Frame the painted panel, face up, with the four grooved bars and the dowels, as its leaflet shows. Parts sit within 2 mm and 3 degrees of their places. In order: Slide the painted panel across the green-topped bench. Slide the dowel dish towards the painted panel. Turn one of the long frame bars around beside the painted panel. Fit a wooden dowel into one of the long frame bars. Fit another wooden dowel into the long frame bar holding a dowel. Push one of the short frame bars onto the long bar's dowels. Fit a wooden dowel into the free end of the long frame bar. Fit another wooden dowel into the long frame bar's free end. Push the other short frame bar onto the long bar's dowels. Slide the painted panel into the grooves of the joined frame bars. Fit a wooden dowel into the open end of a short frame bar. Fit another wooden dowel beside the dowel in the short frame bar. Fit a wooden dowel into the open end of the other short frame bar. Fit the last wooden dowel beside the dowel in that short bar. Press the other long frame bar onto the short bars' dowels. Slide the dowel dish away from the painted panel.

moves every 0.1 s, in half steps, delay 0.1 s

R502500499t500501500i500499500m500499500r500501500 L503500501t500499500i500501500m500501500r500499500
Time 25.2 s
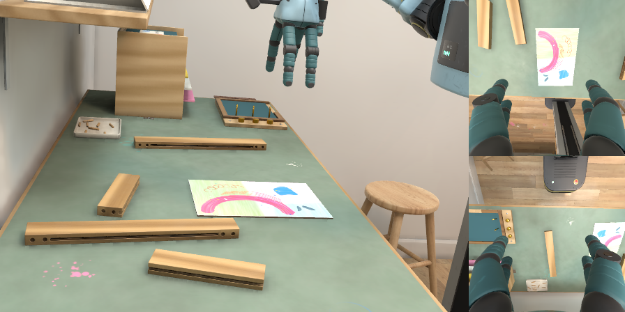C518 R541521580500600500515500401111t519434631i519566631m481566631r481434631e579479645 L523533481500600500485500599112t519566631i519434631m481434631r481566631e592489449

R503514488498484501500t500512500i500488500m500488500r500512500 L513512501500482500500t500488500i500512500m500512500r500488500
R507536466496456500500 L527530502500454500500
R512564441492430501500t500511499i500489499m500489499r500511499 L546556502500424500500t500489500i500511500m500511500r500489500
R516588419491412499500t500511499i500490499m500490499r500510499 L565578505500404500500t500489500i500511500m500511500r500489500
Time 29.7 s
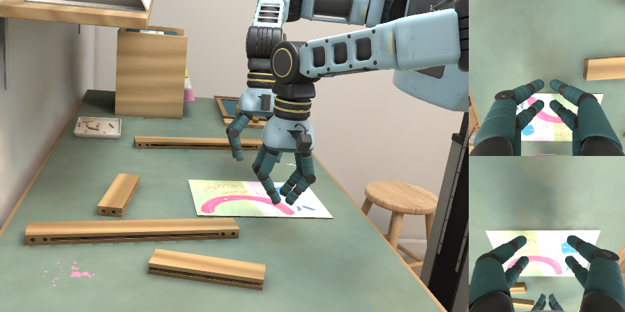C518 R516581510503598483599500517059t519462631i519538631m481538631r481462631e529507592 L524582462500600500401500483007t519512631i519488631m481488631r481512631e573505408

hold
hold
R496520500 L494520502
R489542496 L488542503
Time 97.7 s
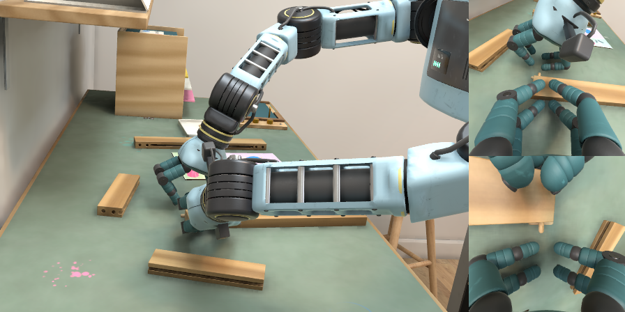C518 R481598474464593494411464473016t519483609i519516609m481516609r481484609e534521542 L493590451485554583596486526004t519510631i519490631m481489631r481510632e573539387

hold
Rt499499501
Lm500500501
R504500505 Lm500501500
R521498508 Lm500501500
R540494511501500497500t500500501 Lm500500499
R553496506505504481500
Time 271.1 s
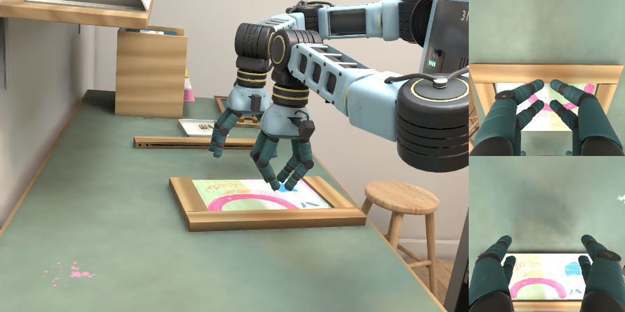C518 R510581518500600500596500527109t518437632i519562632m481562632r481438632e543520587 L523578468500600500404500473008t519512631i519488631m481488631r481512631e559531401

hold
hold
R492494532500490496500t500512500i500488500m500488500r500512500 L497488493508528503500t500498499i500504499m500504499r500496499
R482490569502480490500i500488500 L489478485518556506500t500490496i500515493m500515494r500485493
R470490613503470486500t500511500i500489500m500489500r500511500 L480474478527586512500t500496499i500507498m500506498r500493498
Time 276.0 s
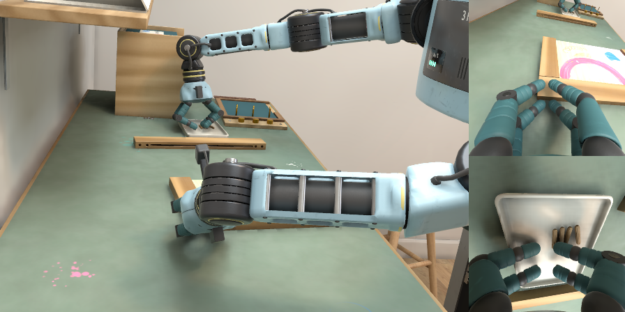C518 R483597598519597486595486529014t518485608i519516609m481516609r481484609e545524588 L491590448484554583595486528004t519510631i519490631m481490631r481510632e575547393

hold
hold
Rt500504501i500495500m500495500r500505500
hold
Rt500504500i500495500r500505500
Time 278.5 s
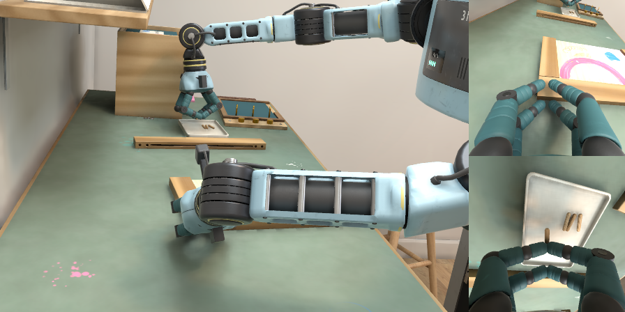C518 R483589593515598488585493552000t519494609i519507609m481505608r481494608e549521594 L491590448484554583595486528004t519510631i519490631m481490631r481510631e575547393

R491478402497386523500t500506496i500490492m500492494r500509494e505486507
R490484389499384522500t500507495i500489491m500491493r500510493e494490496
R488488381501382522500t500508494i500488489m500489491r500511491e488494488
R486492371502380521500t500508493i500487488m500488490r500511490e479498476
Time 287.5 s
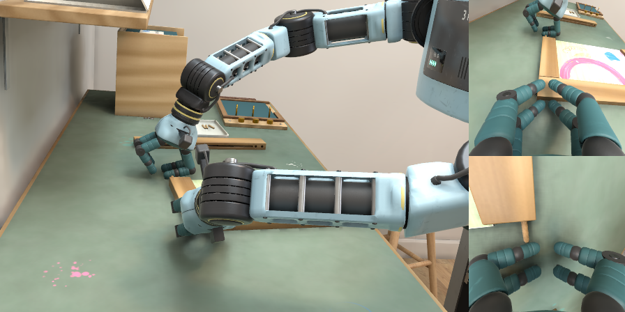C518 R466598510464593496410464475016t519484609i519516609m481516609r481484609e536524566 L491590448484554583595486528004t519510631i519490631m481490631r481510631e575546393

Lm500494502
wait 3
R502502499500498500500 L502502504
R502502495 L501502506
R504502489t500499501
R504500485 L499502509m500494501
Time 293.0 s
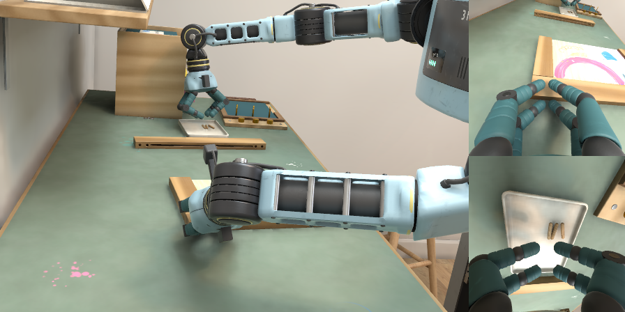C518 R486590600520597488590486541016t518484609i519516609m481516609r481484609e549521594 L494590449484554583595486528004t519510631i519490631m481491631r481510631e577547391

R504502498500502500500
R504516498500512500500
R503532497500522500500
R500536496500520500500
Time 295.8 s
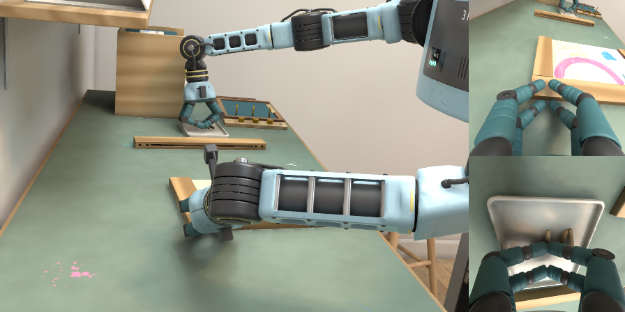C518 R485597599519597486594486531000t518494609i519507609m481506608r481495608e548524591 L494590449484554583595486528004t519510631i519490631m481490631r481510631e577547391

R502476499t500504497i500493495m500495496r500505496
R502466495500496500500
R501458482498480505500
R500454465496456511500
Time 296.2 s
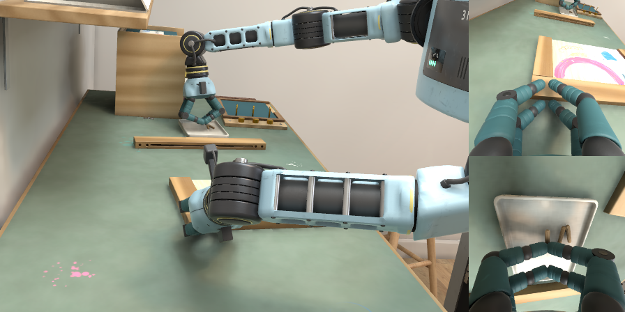C518 R485594599519597487594486532000t519494609i519507609m481506608r481495608e548523592 L494590449484554583595486528004t519510631i519490631m481490631r481510631e577547391

R499458446494428518500e522474532
R496464430494406522500t500505497m500494496r500506496
R494472415495392524500t500505496i500491493m500493495r500507495
R492478401495386524500t500506495i500490492m500492494r500508493
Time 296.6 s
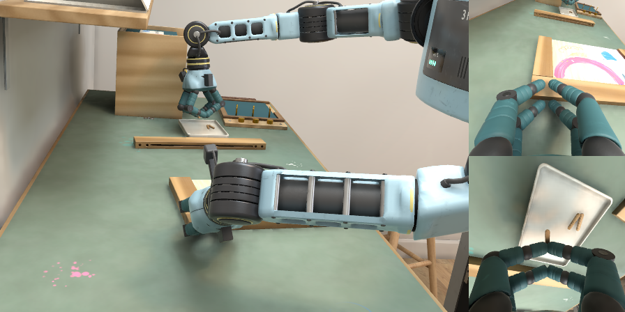C518 R484588591514599491576495565000t519494609i519507609m481506608r481495608e552519597 L494590449484554583595486528004t519510631i519490631m481490631r481510631e577547391

R491484388497382523500t500507495i500489491m500491493r500510493 Lm500496502
R490488380501382522500t500508494i500487490m500490492r500511492
R489492372502382521500t500508493i500486488m500489490r500512490
R487496364505382517500
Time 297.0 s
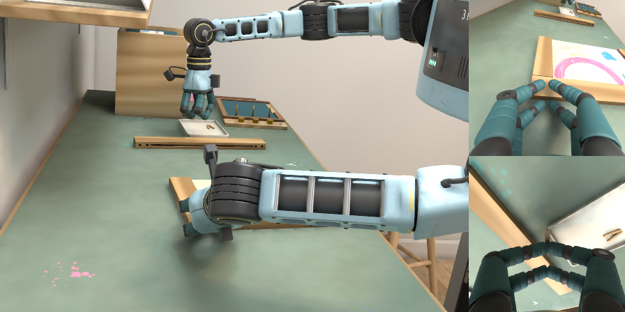C518 R482585575506600496523502597000t519495609i519507610m481506608r481495608e552518598 L494590449484554583595486528004t519510631i519490631m481490631r481510631e577547391

R488500359507382517500
R487504358511382515500m500489491
R490508359513382514500
R489512361516382513500
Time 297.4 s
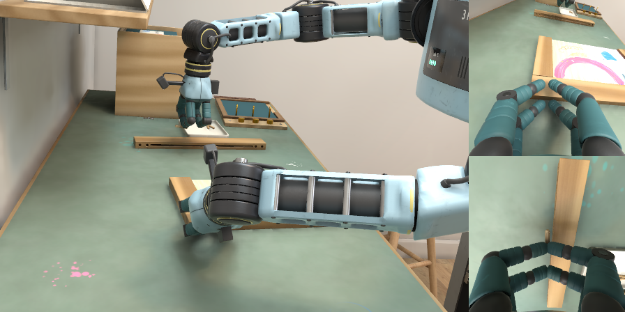C518 R480585553497600502460497591000t519495609i519507610m481506608r481496608e547519592 L494590449484554583595486528004t519510631i519490631m481490631r481510631e577547391

R491516367519382509500
R491520371521382508500 Lm500495501
R493524381524384505500
R494526389526384504500
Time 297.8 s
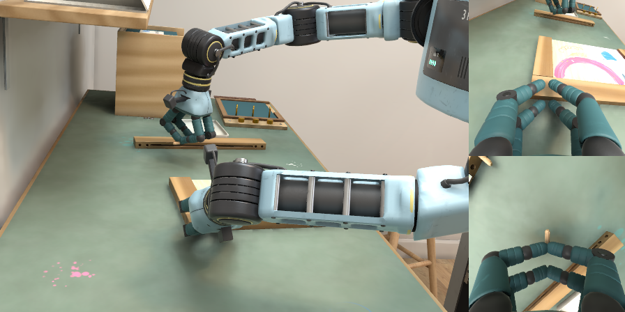C518 R478588532489599508414486548000t519495609i519507610m481506608r481496608e540520581 L494590449484554583595486528004t519510631i519490631m481490631r481510631e577547391

R496528404528386503500
R499532416528392503500 Lm500495502
R501536436520420502500
R501536452
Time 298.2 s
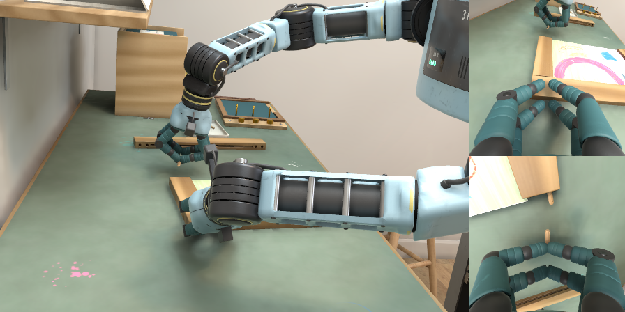C518 R477593517480597513402482488000t519495609i519507610m481506608r481496608e536521569 L494590449484553583595486528004t519510631i519490631m481490631r481510631e577547391

R502530473
R503522486502494499500t500506496i500490492m500492495r500508494
Rt500504497i500493494m500495497r500505496
Rt500504498
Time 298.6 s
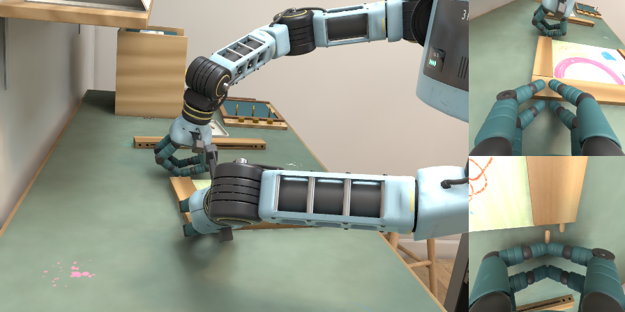C518 R477598513479597514405483474000t519495609i519507610m481506608r481495608e535523563 L494590449484553583595486528004t519510631i519490631m481490631r481510631e577547391

Rr500505496
hold
hold
R501494497500496500500
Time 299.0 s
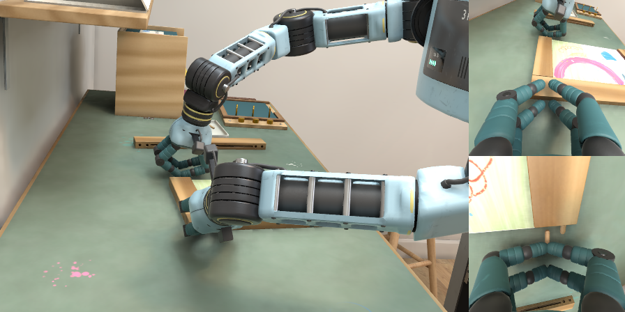C518 R477598512479597514405483474000t519494609i519507609m481506608r481495609e535523562 L494590449484553583595486528004t519510631i519490631m481490631r481510631e577547391

R502488495501494502500
R501488493
R504492494
R502496495500498500500
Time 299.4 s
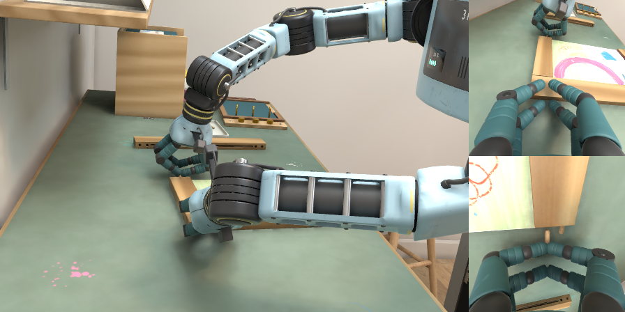C518 R477597512478597514406482472000t519494609i519507609m481506608r481495609e534523562 L494590449484553583595486527004t519510631i519490631m481490631r481510631e577547391

hold
R502498499
hold
hold
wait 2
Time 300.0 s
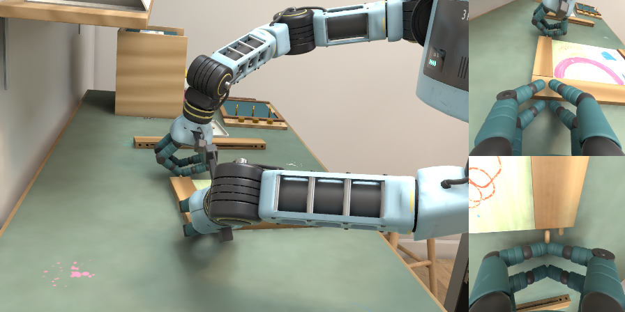C518 R477596511478597514406483471000t519494609i519507609m481506608r481495609e534523562 L494590449484553583595486527004t519510631i519490631m481490631r481510631e577547391

R503500497498502501500
R504500494
R504500489
R504498489500502500500 Lm500495502
R504498489
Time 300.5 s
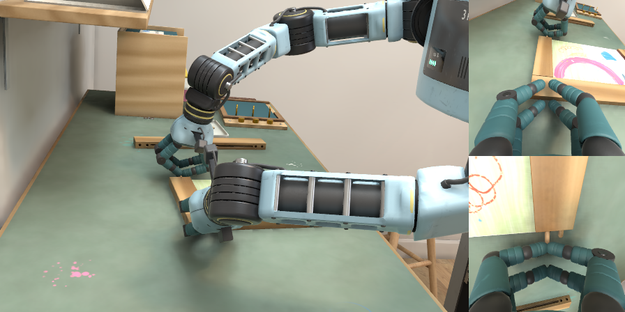C518 R477596510478597513406482472000t519494609i519507609m481506608r481495609e534523562 L494590449484553583595486528004t519510631i519490631m481490631r481510631e577547391

R504498489
R505498487
R505500487
hold
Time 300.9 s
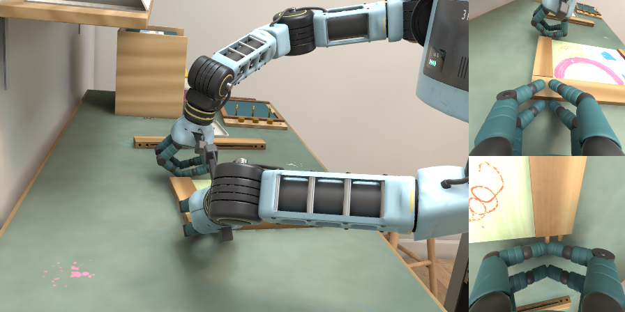C518 R478596508478597514405482473000t519494610i519507609m481506608r481495609e534523560 L494590449484553583595486527004t519510631i519490631m481490631r481510631e577547391

Rt500505496i501492493m500493495r500507495
Rt500506495i501490492m500492494r500508494 Lm500496502
Ri501489491m500491493r500509493 Lr500500499
Rt500507494i501488490m500490492r500510492
Rt500508493i501487489m500489491r500511491
Ri501486488m500489490r500512490
Ri501486488 Lr500500501
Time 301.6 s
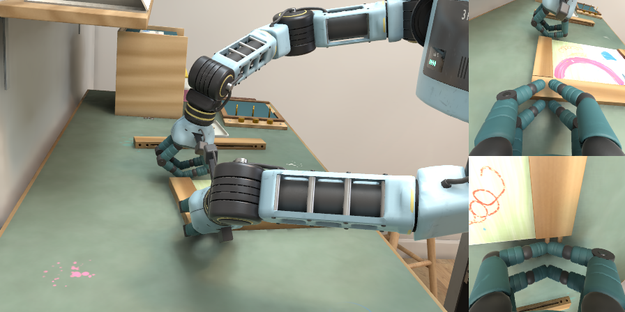C518 R478596508478597514405482473000t519495609i519507609m481505608r481495608e534523560 L494590449484554583595486528004t519510631i519490631m481490631r481510631e577547391

Ri501486488
hold
Rt500507495i501489492m500491494r500509493
Rt500502498i500496497m500497498r500503498
Rt500499500i500501500m500501500r500499500 Lm500495501r500501500
Rt500496500i500503500m500503500r500497500
Rt500494500i500506500m500505499r500495499
Rt500490500i500510500m500508500r500491500
Rt500493500i500507500
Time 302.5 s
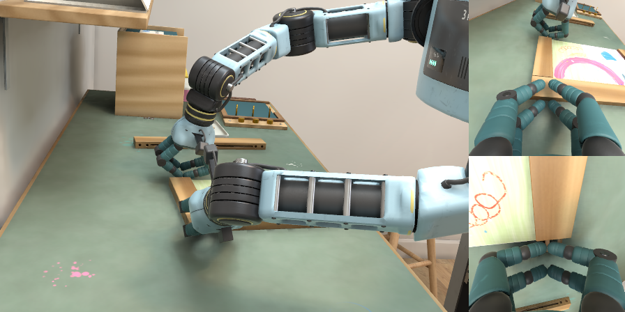C518 R478596507478597514405482473002t519491609i519509609m481509609r481492609e534523559 L494590449484553583595486528004t519510631i519490631m481490631r481510631e577547391

R501498502
hold
Rm500501500 Lr500502500
Rm500501500r500499500
hold
R502500504 Lr500500501
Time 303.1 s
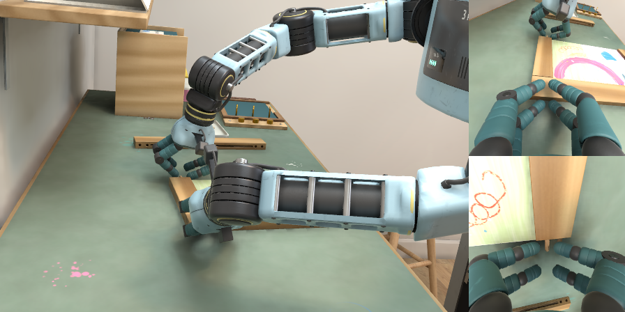C518 R478596507478597514405482473015t519484609i519516609m481516609r481484609e534523559 L494590449484553583595486528004t519510631i519490631m481490631r481511631e577547391

R497498519
R492498532498500501500 Lr500499500
R484500533493498505500 Lm500496502
R480504524487498510500
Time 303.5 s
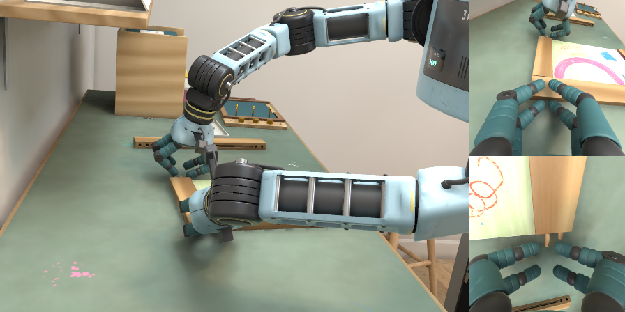C518 R477596510478597513405482473016t519484609i519516609m481516609r481484609e534523561 L494590449484553583595486527004t519510631i519490631m481490631r481510631e577547391

R476506510482496514500
R473508503479496518500
R472508497477496518500
R474508496477496518500
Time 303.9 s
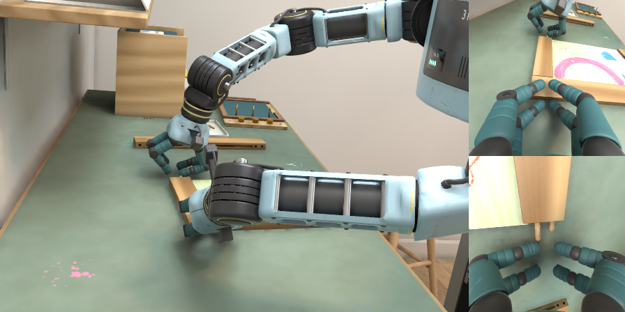C518 R473597511471596504408473473016t519484609i519516609m481516609r481484609e535523566 L494590449484554583595486528004t519510631i519490631m481490631r481510631e577547391

R481506497 Lm500496501
hold
R496502500495500504500
hold
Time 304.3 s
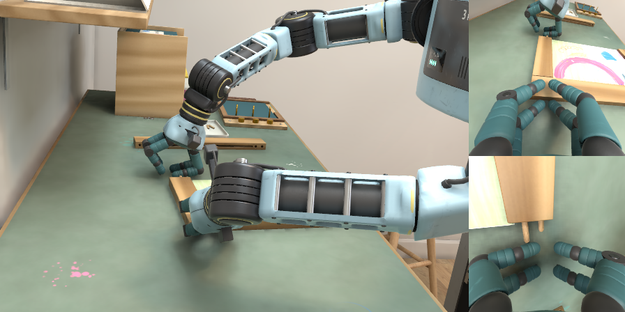C518 R470598511464593496410465474015t519484609i519516609m481516609r481484609e537525569 L494590449484554583595486528004t519510631i519490631m481490631r481510631e577547391

R500500500498500501500
hold
Rt500499501
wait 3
R502500499t500499501
R505500496 L502502504m500496502
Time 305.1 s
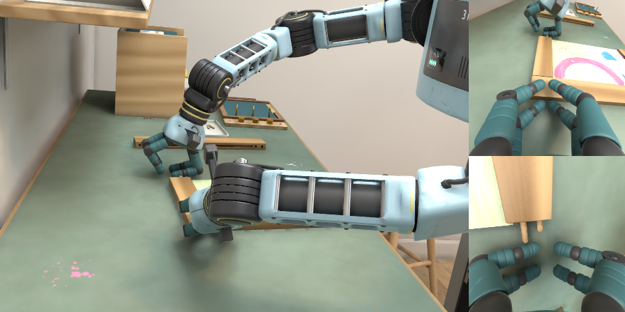C518 R470598511464593495410464475015t519484609i519516609m481516609r481484609e537525570 L494590449484554583595486528004t519510631i519490631m481490631r481510631e577547391

R505500491t500498501 L501502506
R507502486 L499502509
R506502484
R506502482 L498502512
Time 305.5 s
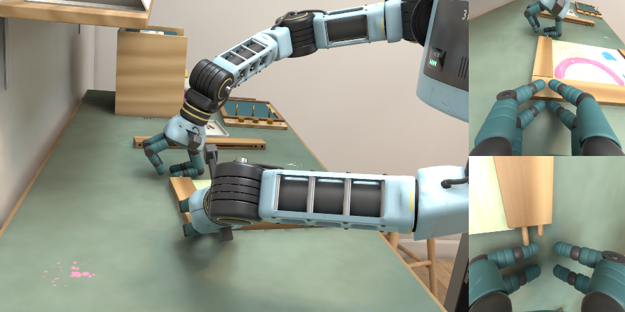C518 R470598510464593495410464475016t519484609i519516609m481516609r481484609e537525569 L494590449484554583595486528004t519510631i519490631m481490631r481510631e577547391

R507500480
R508500477 L497502514r500501501
R509500475 L498502516
R511500474 L497502519
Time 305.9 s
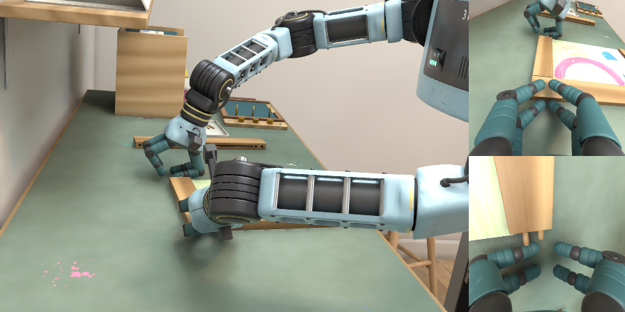C518 R471598508464593495410464474016t519484609i519516609m481516609r481484609e536525568 L494590449484554582595486528004t519510631i519490631m481490631r481510631e577547391

R510500472 L498502520
hold
hold
hold
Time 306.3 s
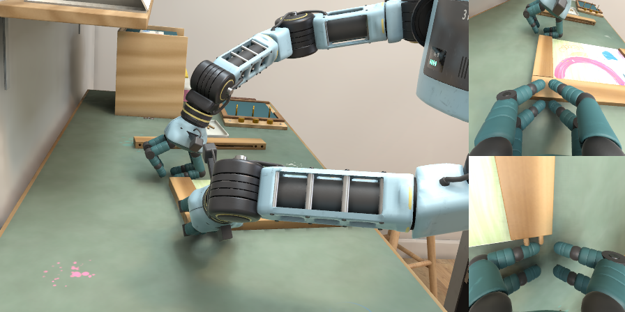C518 R471598507464593495410464474016t518484609i519516609m481516609r481484609e536525567 L494590449484555582595486528004t519510631i519490631m481490631r481510630e577547391

hold
Lr500501502
hold
Lm500495502
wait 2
R504500489 L499502509
R502500499 L503502501r500502502
R498500512 L502502499
R497498523500506500500 L506498499m500496502
R499480538495518498500 L530484500r500503502
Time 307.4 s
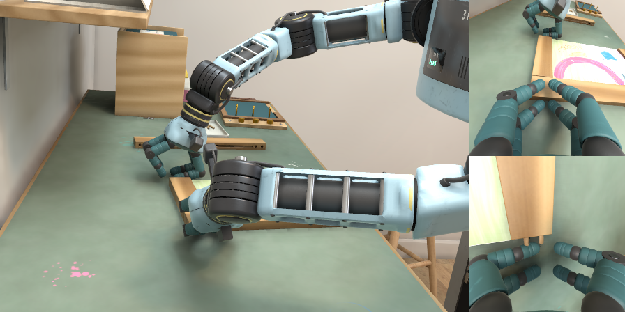C518 R471598507464593494410464474016t518484609i519516609m481516609r481484609e536525568 L494590449485555582595486527004t519510631i519490631m481489631r481509631e577547391

R503460547488536492500 L562466502
R510448559477564486500t500500501 L604458510m500499501r500501500
R517448569469586478500t500501500 L638458522m500503499r500499499
R519456585466602476500t500501499 L664470532501502497500
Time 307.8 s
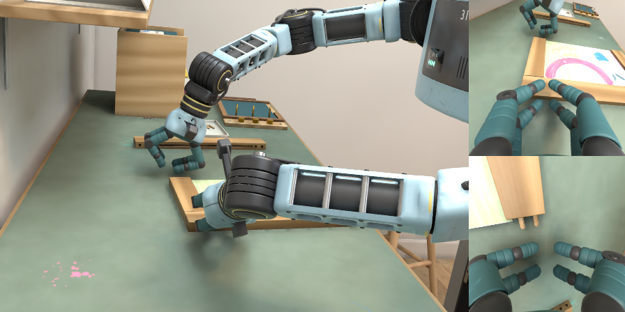C518 R470595512466594494407465485017t519483610i519516609m481516609r481484609e537523573 L499588449484554583595486528004t519510631i519490631m481486633r481511633e584546385

R521464600464610472500t500501499e528486564 L674480541m500503498r500499499
R523472614468614470500 L678490546
R526476626470616471500 L677496548503502497500
R529478633474616470500 L669502549
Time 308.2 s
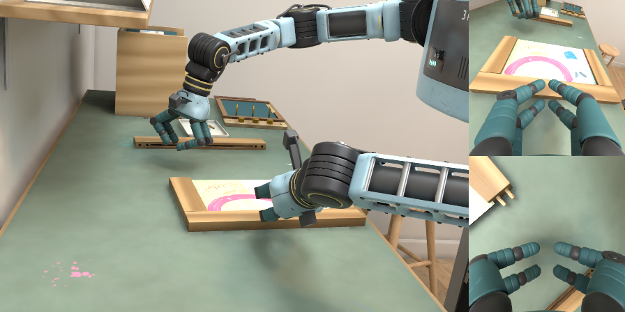C518 R474588527477597493414483548016t519484609i519516609m481516609r481484609e542521584 L526583454484554582595486528004t519510631i519490631m481490631r481510631e602540374

R530484642478616470500 L656508549503502497500
R532486645480616469500 L631514546503504497500
R531492648484616468500 L607518541
R531496648488616466500 L579524536
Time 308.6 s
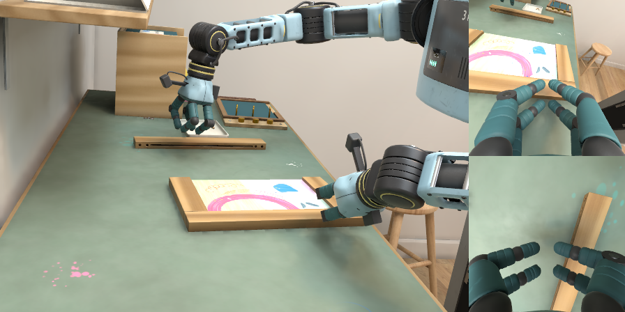C518 R478585549487599490458503591016t519484609i519516609m481516609r481484609e550520595 L551584462485554583595484528004t519510631i519490631m481490631r481510631e614530368

R529498644490618467500 L555526531501502497500
R529502640494618466500 L531522526
R529506633498618466500 L513516520
R527508623500616465500 L503512512
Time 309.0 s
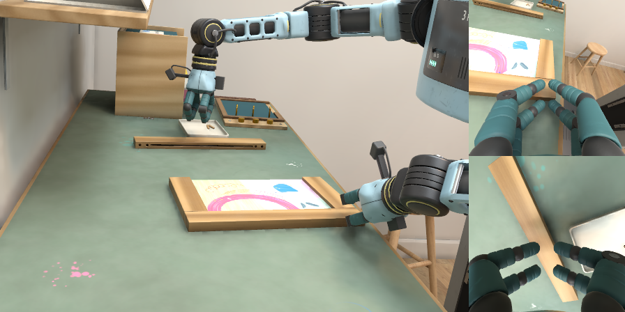C518 R483584571499599488522512597016t519484609i519516609m481516609r481484609e556518602 L561588467486553583595483527004t519510631i519490631m481490631r481510631e616530368

R525512613505616465500 L501512506
R523514599508616464500
R519518585511612465500
R516522567511590469500 Lr500501500
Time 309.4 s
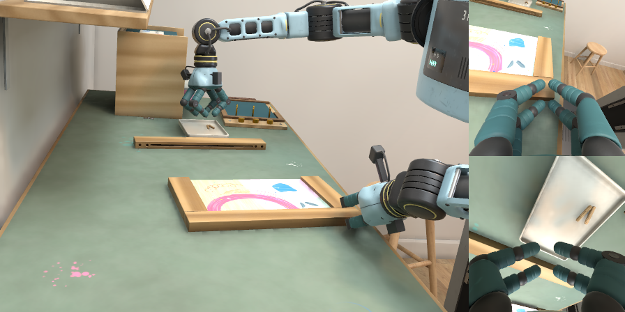C518 R487586590510599486577502564016t519484609i519516609m481516609r481484609e557519602 L561590469487553583595482527004t519510631i519490631m481490631r481510631e616533369

R512524549508564479500
R508518529505536487500
R506510515504518494500
hold
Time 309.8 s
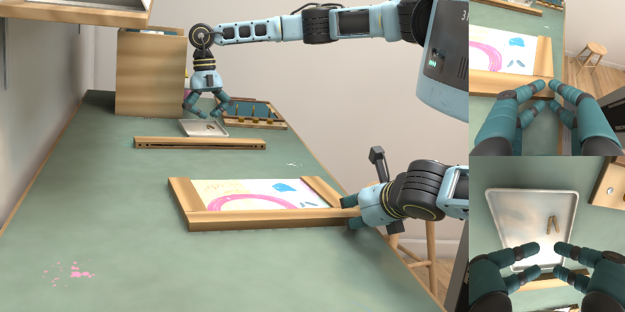C518 R489590599517597484595487527016t519484609i519516609m481516609r481484609e554520599 L561590469487554583595482527004t519510631i519490631m481490631r481510631e616533369

hold
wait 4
Lm500500501
R502496499
hold
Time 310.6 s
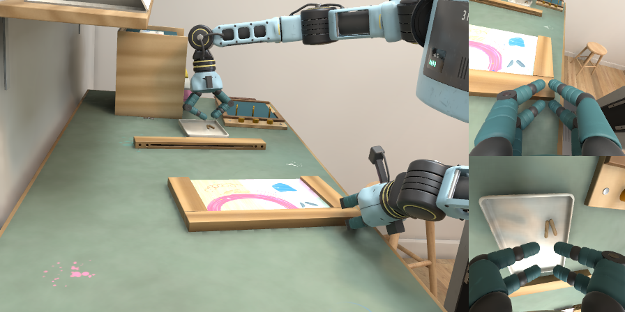C518 R489590600518597485596486524016t519484609i519516609m481516609r481484609e554521599 L561590469487554583595482527004t519510631i519490631m481490631r481510631e616533369

hold
hold
hold
R499514498500508500500 Lm500499500
R496528500500516500500
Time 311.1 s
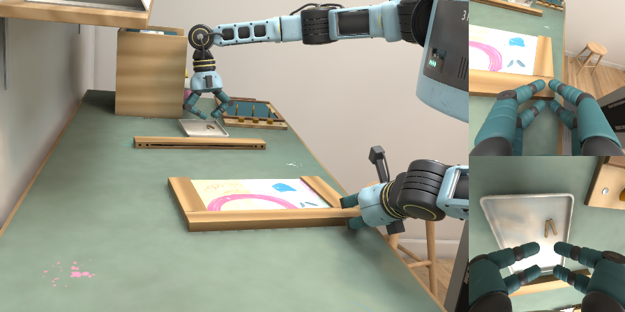C518 R489590600518597485596486524016t519484609i519516609m481516609r481484609e554520599 L561590469486554583595483527004t519510631i519490631m481490631r481510631e616533369

R496536500500516500500
R497534499501512502500
R500526500
R502518499 Lm500499500
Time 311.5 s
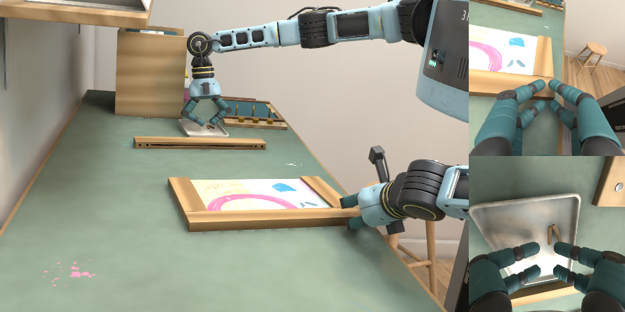C518 R488595600517597483598486517016t519484609i519516609m481516609r481484609e553523597 L561590469487554583595482527004t519510631i519490631m481490631r481510631e616533369

hold
hold
hold
hold
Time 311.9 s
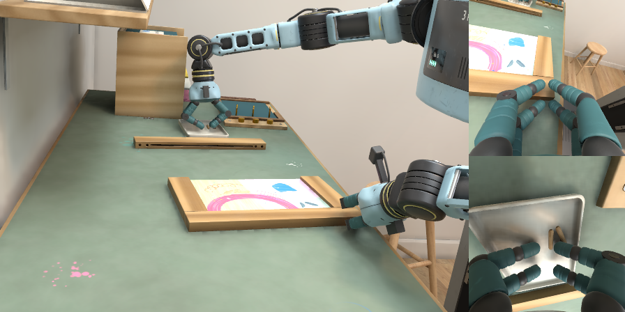C518 R488597600516597484598487516015t519484609i519516609m481516609r481484609e553523597 L561590469487554583595482527004t519510631i519490631m481490631r481510631e616533369

Rt500504501i500495500m500495500r500505500
hold
Rt500505501i500495500m500495500r500505500
Rt500505500i500495500m500495500r500505500
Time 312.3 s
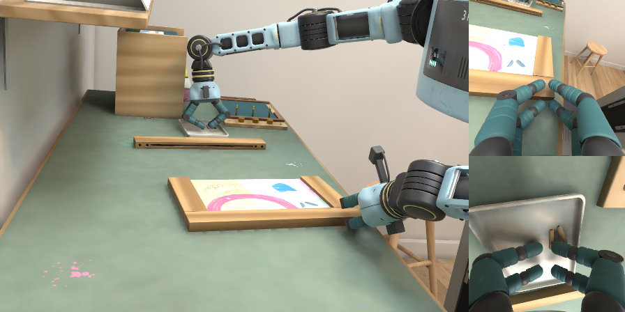C518 R488597600516597484598487516008t519488609i519513609m481512609r481488609e553523597 L561590469487554583595482527004t519510631i519490631m481490631r481510631e616533369

Rt500505500i500495500m500495500r500505500
Rt500505500i500495500m500495500r500505500
Rt500504500i500495500m500495500r500505500
Rt500502498i500496496m500497497r500504497
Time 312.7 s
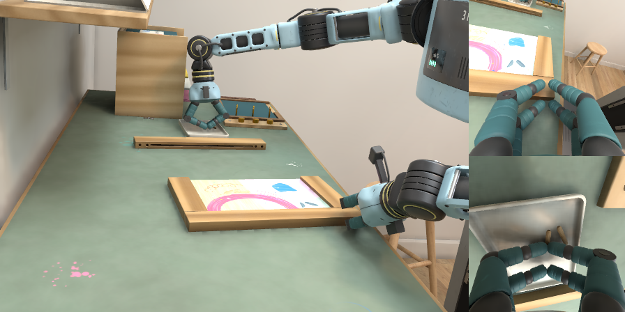C518 R488597600516597484598486516000t519494609i519508610m481507609r481493609e553523597 L561590469487554583595482527004t519510631i519490631m481490631r481510631e616533369

Ri500496496
Rt500503498i500495497m500496497r500505497
Rt500504498i500495497m500495497r500505497
Ri500494497m500494497r500505497
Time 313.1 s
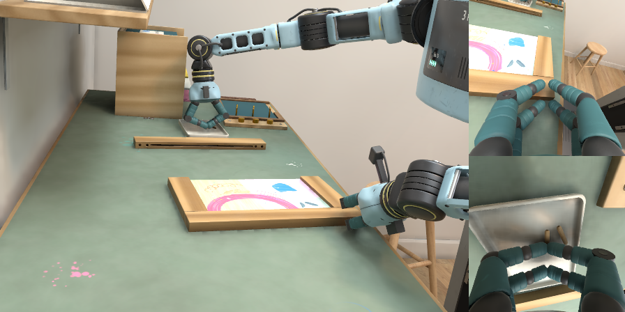C518 R488597600516597484598486516000t519494609i519507609m481506608r481494609e553523597 L561590469487554583595482527004t519510631i519490631m481490631r481510631e616533369

hold
Rt500505497i500492495m500494496r500506496
R502494499i500492494m500493495r500507495
R502488499i500491494
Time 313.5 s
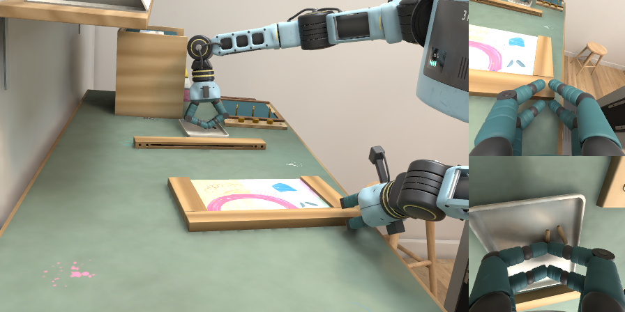C518 R488597600516597484598486516000t519494609i519507609m481506608r481494609e553523597 L561590469487554583595482527004t519510631i519490631m481490631r481510631e616533369

R502478499t500506496i500490493m500492494r500508494
R504468498500496500500t500505496i500491494m500493495r500507495
R514458487499476503500t500504497i500493495m500494496r500506496
R526452474497452508500e531470537
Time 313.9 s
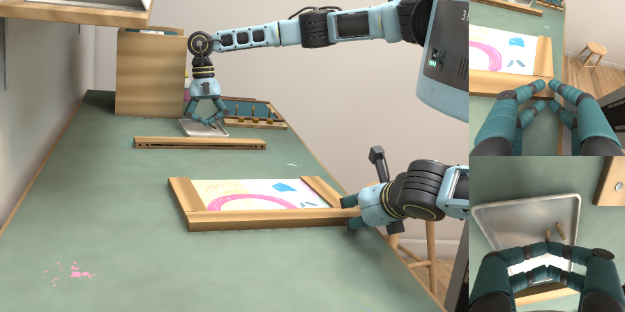C518 R488594600516597484598487517000t519494609i519507610m481506608r481495609e553522598 L561590469487554583595482527004t519510631i519490631m481490631r481510631e616533369

R538456457497422512500
R549462446496400515500t500505496i500492494r500506495
R559472434495384513500t500506496i500491493m500493495r500508494
R567478423494378511500t500507495i500490492m500491494r500509493 Lm500499501
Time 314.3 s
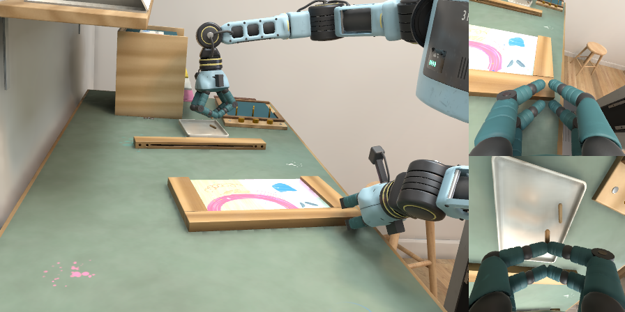C518 R494587594515598489583493555000t519494609i519507610m481506608r481495609e559518604 L561590469487554583595482527004t519510631i519490631m481490631r481510631e616533369

R576484413493376509500t500507494i500488490m500490492r500510492
R582488406494374507500t500508493i500487489m500489491r500511491
R588492399495374504500t500509493i500486488m500488490r500512490
R592496395496374502500
